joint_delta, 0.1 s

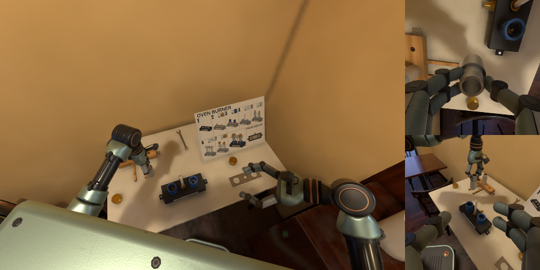R joints -15 22 136 78 -83 29, 333 -73 401, 12 88 -46, 99 -7 11, 56, tips 0 -37 146, 12 36 146, -12 35 147. L joints -4 24 111 24 -104 44, 395 337 204, 2 0 -100, -81 -59 -2, 23, tips 0 21 145, 12 -19 146, -12 -18 146. Torso joints 930. Base. Head 12 53. Camera 125 17 884, 59 13 -80, 22 -98 0

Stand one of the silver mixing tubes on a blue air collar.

R500501500501501500501t500499500i500500500m500500500 L478373552373451472486t500484494i500513495m500512496 B500500500 E500500
